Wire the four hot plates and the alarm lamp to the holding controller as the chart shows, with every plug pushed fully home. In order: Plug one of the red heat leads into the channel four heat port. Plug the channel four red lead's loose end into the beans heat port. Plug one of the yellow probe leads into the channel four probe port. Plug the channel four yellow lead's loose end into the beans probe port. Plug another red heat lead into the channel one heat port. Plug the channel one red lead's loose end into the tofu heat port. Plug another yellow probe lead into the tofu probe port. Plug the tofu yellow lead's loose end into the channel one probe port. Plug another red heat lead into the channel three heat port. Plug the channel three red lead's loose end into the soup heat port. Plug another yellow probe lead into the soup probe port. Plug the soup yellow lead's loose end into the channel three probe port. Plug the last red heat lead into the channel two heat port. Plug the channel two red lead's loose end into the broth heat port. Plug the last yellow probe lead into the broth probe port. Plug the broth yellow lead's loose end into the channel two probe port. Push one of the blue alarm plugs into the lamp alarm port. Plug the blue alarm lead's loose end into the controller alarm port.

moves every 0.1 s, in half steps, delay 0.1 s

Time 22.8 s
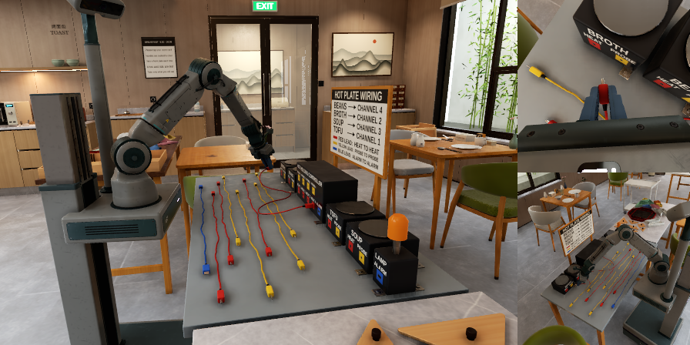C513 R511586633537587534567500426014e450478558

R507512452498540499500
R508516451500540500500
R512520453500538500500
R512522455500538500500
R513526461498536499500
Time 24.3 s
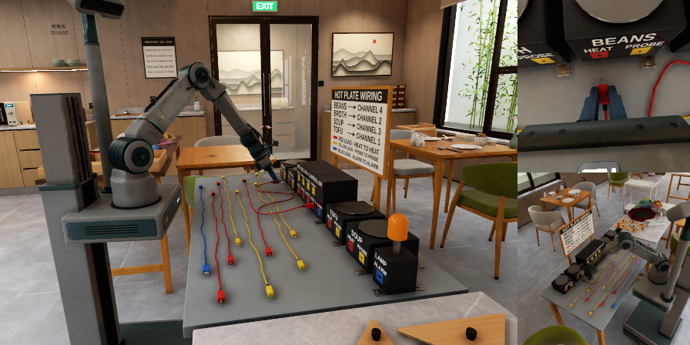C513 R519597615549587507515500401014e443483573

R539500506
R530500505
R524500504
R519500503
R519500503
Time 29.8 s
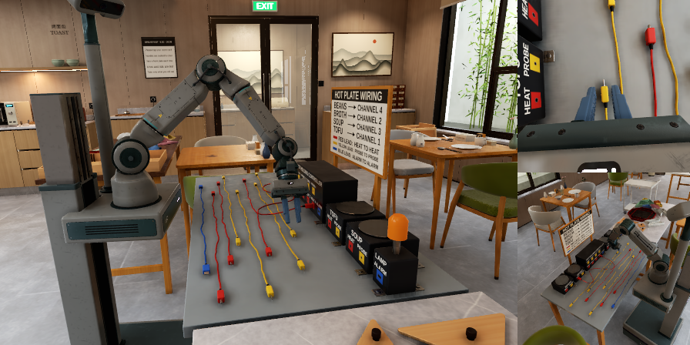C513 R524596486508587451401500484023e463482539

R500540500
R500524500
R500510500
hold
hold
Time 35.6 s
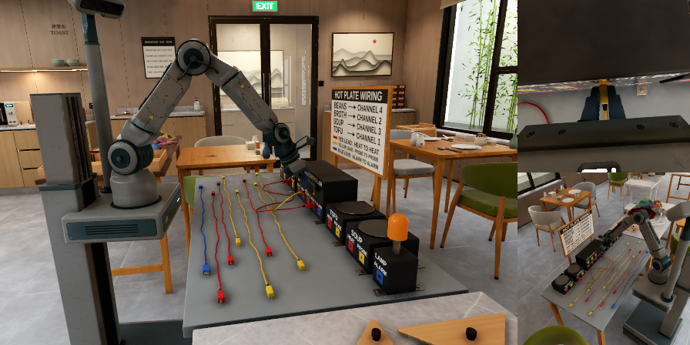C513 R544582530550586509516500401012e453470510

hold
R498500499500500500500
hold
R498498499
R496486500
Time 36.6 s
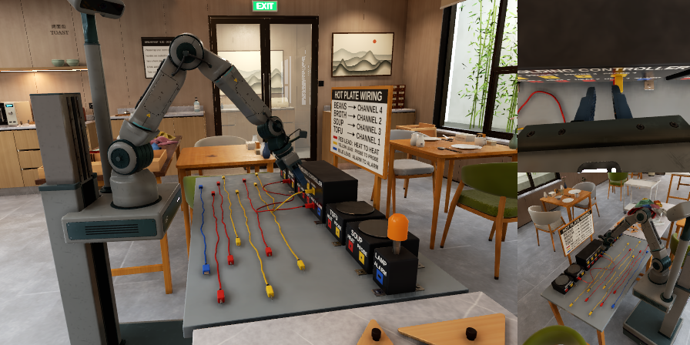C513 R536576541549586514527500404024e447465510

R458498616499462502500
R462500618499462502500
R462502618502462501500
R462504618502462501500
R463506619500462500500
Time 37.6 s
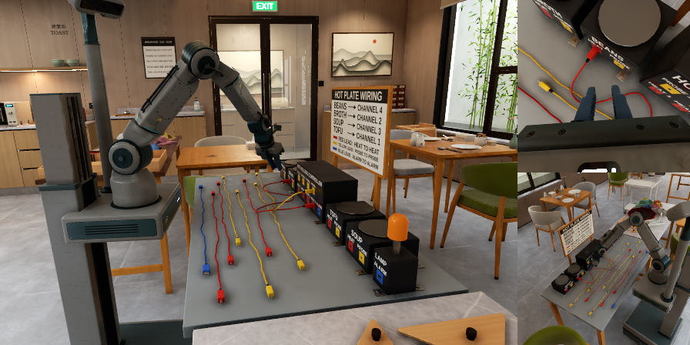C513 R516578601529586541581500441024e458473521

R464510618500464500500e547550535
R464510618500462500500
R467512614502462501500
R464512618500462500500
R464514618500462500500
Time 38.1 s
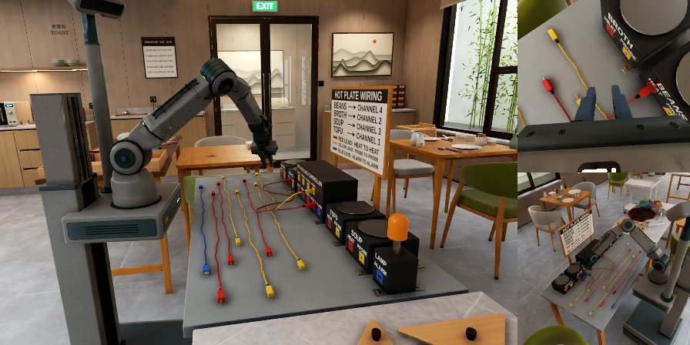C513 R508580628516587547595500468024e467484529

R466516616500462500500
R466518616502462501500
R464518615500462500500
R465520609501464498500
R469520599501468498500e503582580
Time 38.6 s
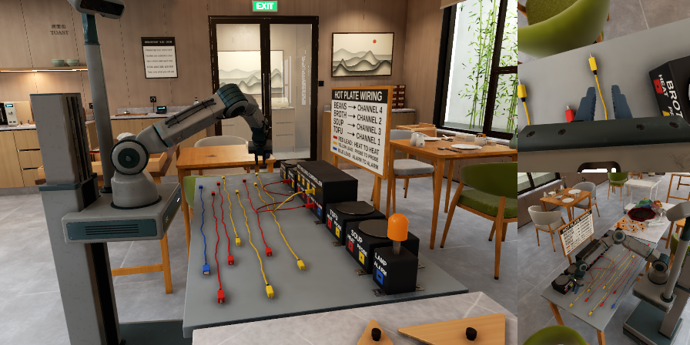C513 R498585661498587549600500504024e475507551

R477522576502478501500
R486522551500488500500
R494512524
R497504508
hold
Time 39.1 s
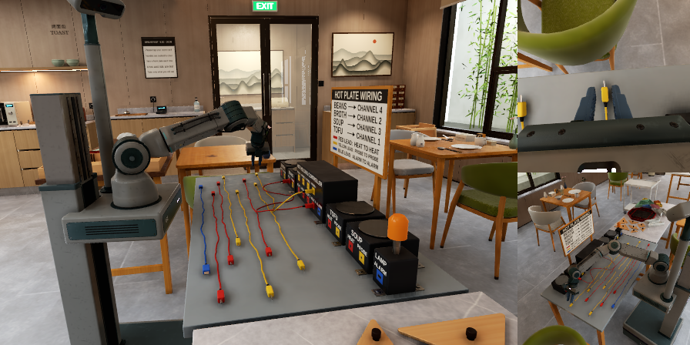C513 R495589673492587549599500515024e474518562

hold
R499518497
R499538497
R499552497
R500550500502502501500
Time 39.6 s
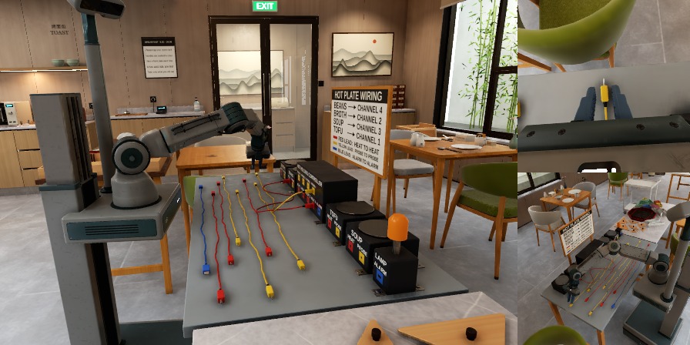C513 R495596672493587549599500515024e475521562

R500540500
R501524498
R500510500
hold
R500500500
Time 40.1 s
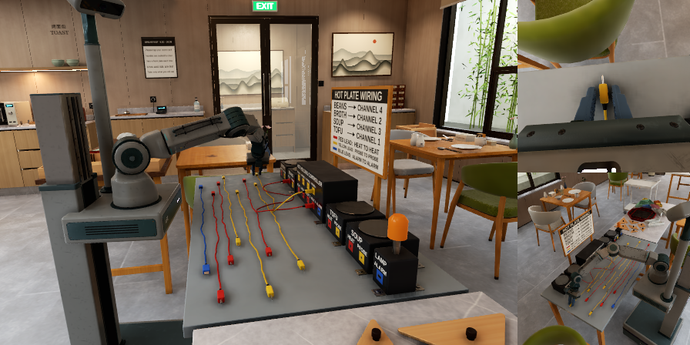C513 R495602672493587550599500514024e476524562

R500498500500500500476
hold
hold
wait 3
R501484498500504500500
R505466496500510500500
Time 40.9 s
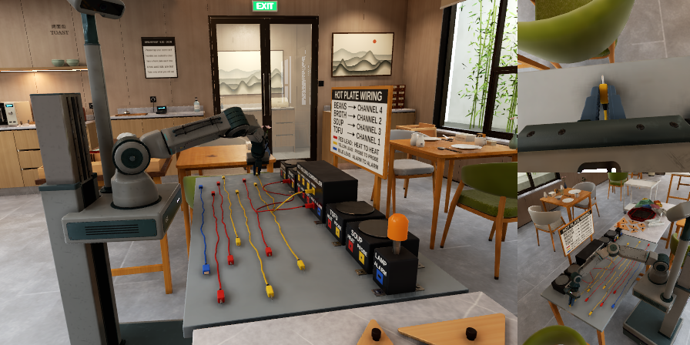C513 R495602672493587550599500514012e476524562

R509444487500520500500
R514434475500532500500
R517430463500538500500
R518436454500538500500
R520446444498538499500e475416462
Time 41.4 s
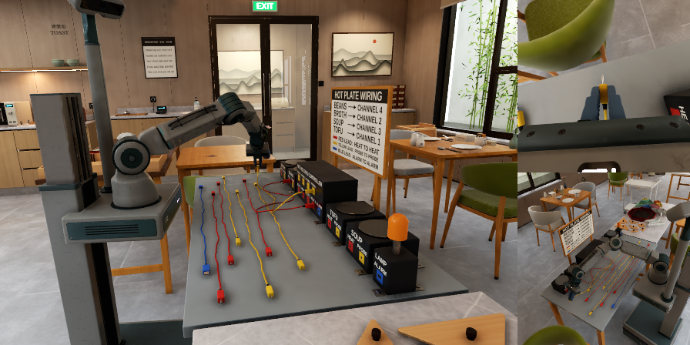C513 R498587667504586550600501490012e471504557

R521452435498538499500
R521460428500538500500
R520468425500538500500
R522476421500538500500
R522480421497538501500
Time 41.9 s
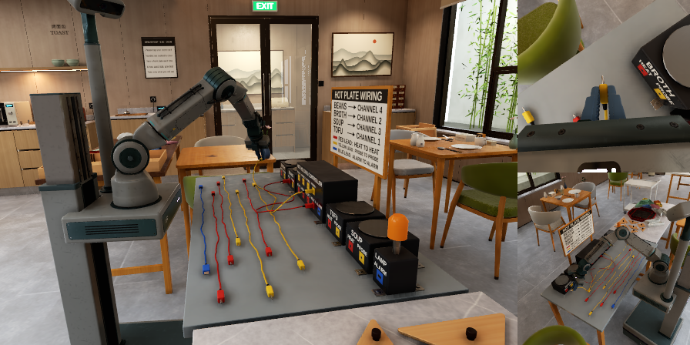C513 R503576649521586546591500458012e462484548

R522486419497540501500
R522492419498538499500
R522500419500538500500
R522504419500538500500
R522512419500540500500
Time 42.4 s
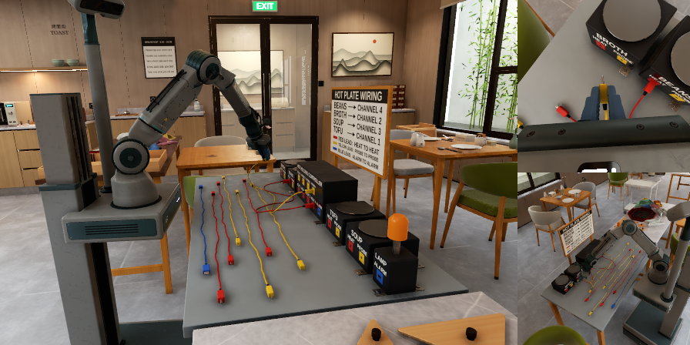C513 R509574629535587536571501430012e451472545

R521516420498538499500
R521526423498538499500
R522534426498538499500e479494522
R520544432500540500500
R521552438500540500500
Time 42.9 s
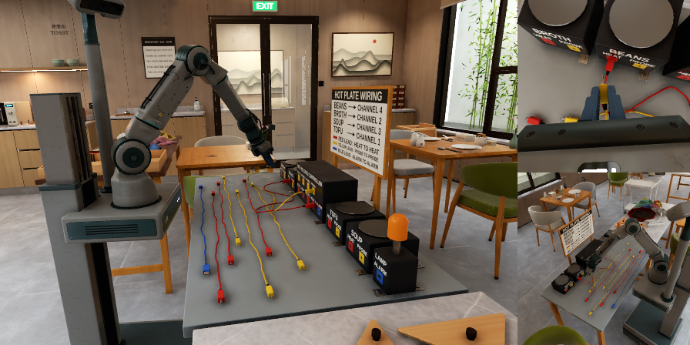C513 R514581609545587522544500410012e444469550

R519558453500536500500
R516560465498534499500
R513554480498526499500
R508542491498516499500
R505522496
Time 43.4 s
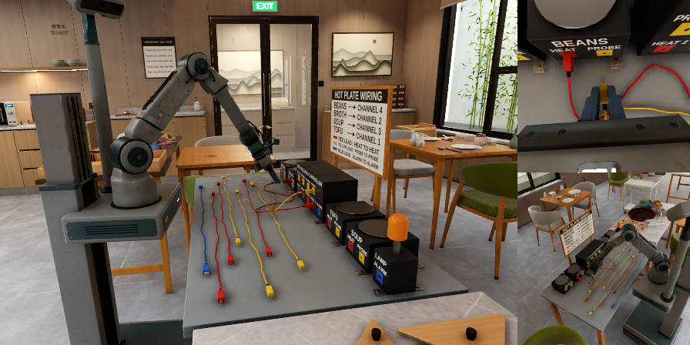C513 R518594600549587509518500402012e443475562

hold
hold
hold
R516502501
R534502503
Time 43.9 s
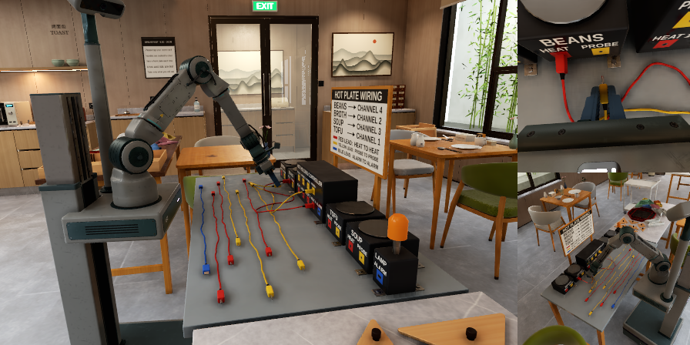C513 R520597599549587507515499401012e444477565

R543502504
R540500504500498500500
R532498506
R526500505
R521498504
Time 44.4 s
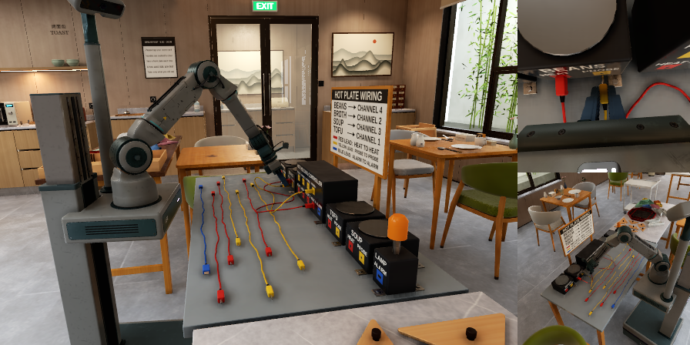C513 R528597601549587507516499401012e452481561

R524498504
R528502504
R526500505
R524502504
hold
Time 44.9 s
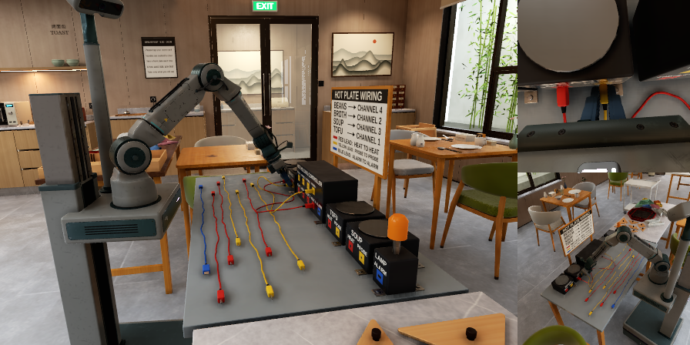C513 R532597601548587507516499401012e455483559

hold
R506502502
R498502499
R498502499501500498500
R498500499500500500512
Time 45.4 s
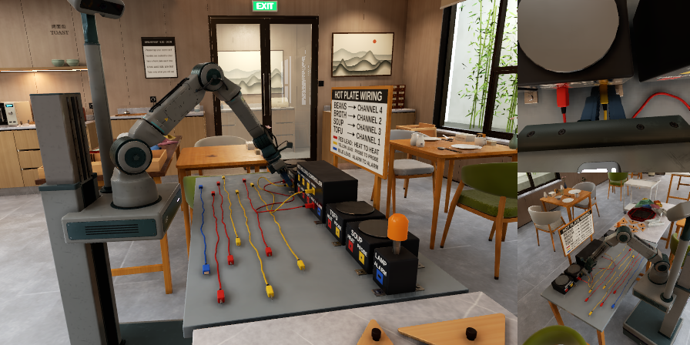C513 R532597601549587508516500401012e454482559

hold
hold
R497500501
R497498501
R493488500
R488474500500498500500
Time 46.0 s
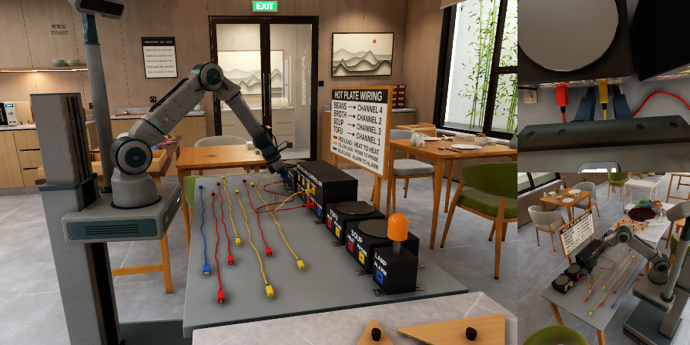C513 R531597601549587507516499401024e454482559

R480460501500490500500
R476452504500478500500
R471450508500468500500
R465450513500464500500
R460454522500462500500
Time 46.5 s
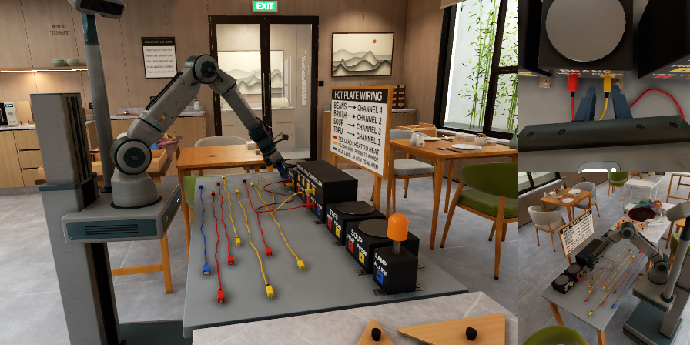C513 R526586602547587516532499405024e450473549

R455460528500460500500
R454470534501460503500
R451478540501460503500
R450484541500460500500
R449490546500460500500e517504466
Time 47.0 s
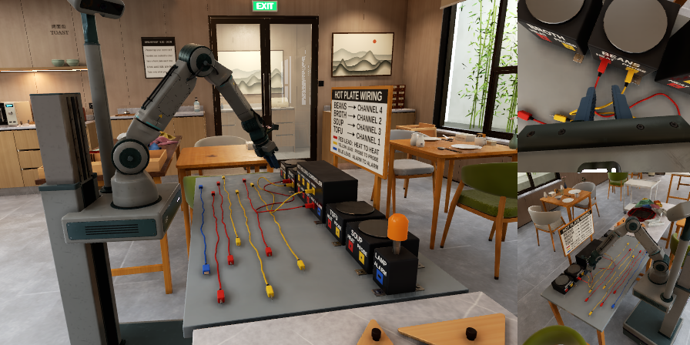C513 R515578609540587529560500420024e449469540

R451496547502460501500
R452502545501460503500
R450504548502460501500
R450506548500460500500
R452512548500460500500
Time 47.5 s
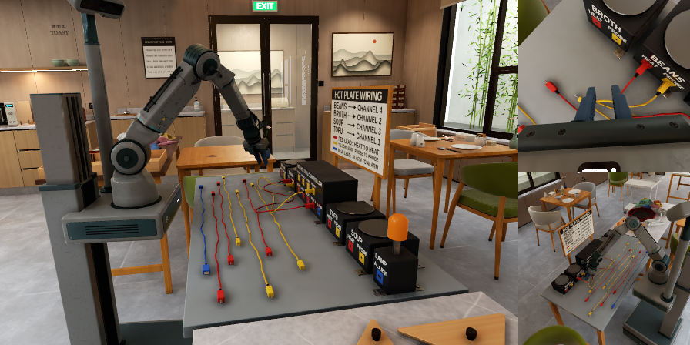C513 R501577623526587543586500449024e456473533

R453514546500460500500
R453518546502460501500
R453520546501460503500
R456522546501460503500
R456526546500462500500
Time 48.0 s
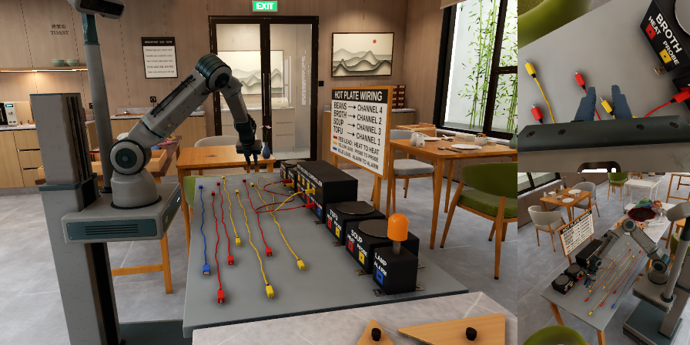C513 R489581634509587549598500482024e467485533

R460528540500462500500
R463530538502464501500
R475530527502474501500
R484526518500484500500
R490514508
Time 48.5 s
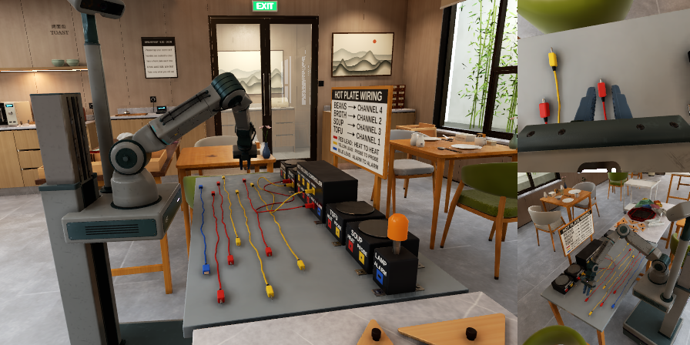C513 R480588644495587550599500511024e475497537

R497506501500498500500
hold
R500500500
R499502502
R499518502
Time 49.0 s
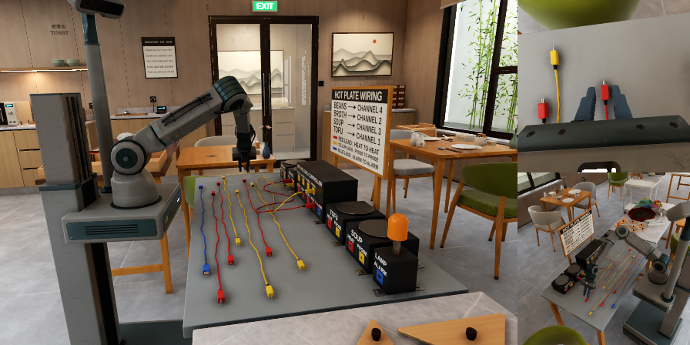C513 R480589644494587550599500512024e475498537

R499536502e511522509
R501550503
R502550501
R500540500
R500524500
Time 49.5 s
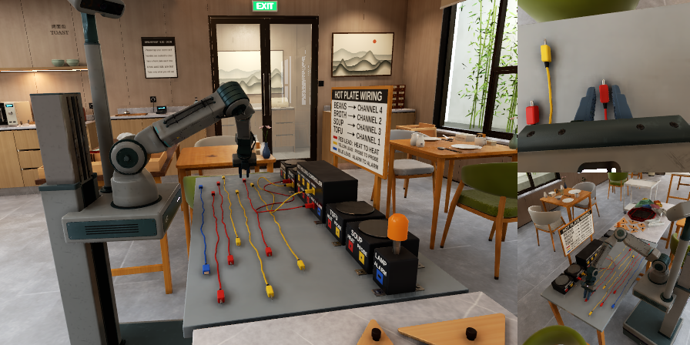C513 R480600645494587549599500512024e477503541

R500510500
hold
hold
R500500500500500500476
hold
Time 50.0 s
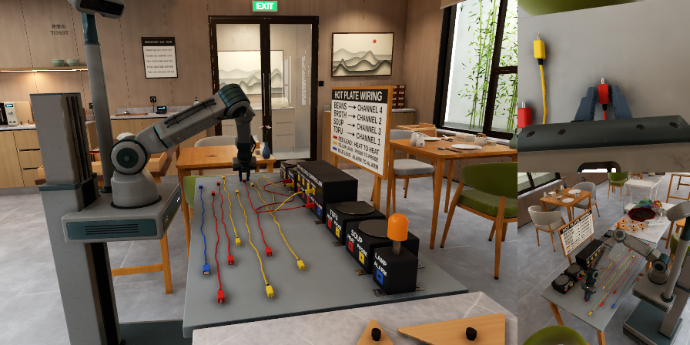C513 R480602645494587550599500512023e477504541

hold
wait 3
R503484499500504500500
R508466498500508500500
R514444493500520500500
R521430485500532500500
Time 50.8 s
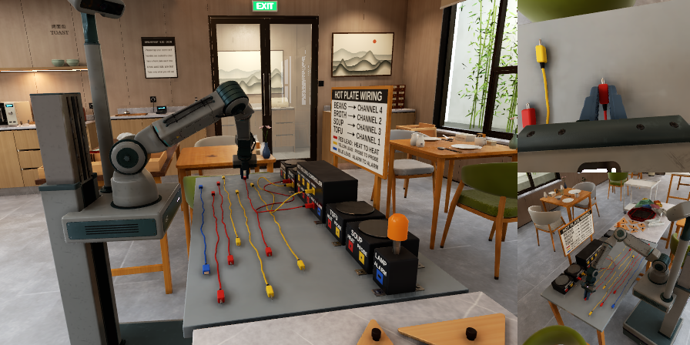C513 R481596644497587550600500506014e475499540

R525424476500538500500
R526428464500538500500
R531440449500538500500
R532448440500538500500
R533462431498538499500
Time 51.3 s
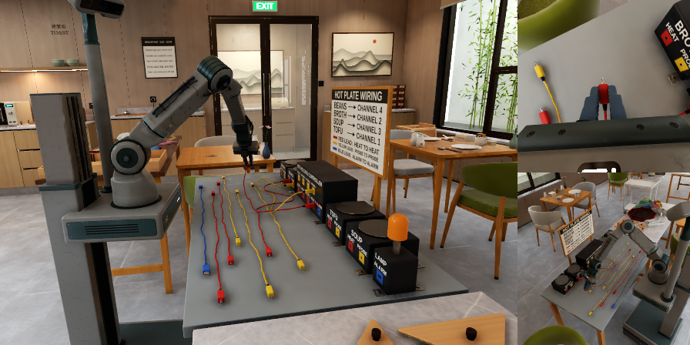C513 R487580636512587549597500476014e464482537

R532472425498538499500
R531484422500538500500
R532492418500538500500e452460486
R533502416500538500500
R532506418498538499500
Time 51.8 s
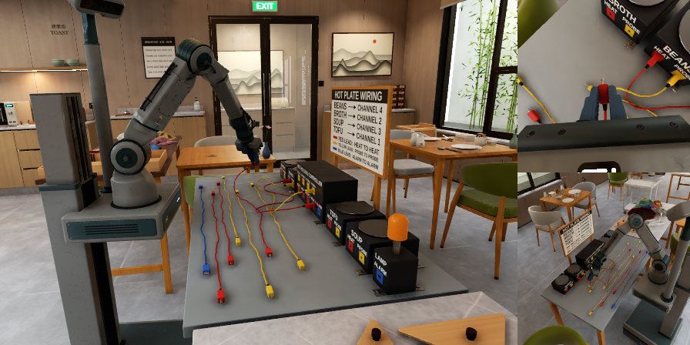C513 R497575614529586541581500442014e448466532

R532512421498538499500
R534518422500538500500
R537522421500538500500
R536526423500538500500
R535528427498538499500
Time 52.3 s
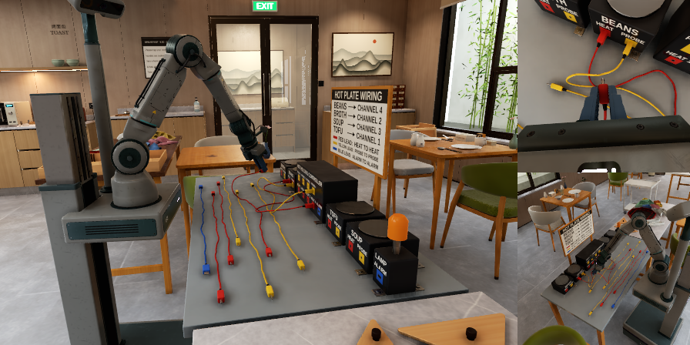C513 R505579596540587531561501420014e440462536

R538534430498540499500
R542538435500540500500
R546540439500538500500
R550542449498536499500
R551542462498534499500
